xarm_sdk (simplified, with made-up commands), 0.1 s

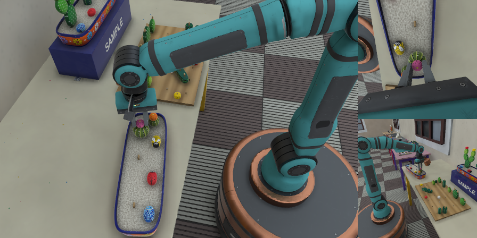R 593 123 867, 0 -1 -100, 95 32 0, 25. Camera 376 655 1583, 11 -62 -78, -98 -18 0
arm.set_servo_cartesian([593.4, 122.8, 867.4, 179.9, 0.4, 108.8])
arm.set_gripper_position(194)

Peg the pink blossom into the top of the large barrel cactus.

arm.set_servo_cartesian([593.2, 123.0, 866.3, 179.9, 0.5, 108.8])
arm.set_gripper_position(364)
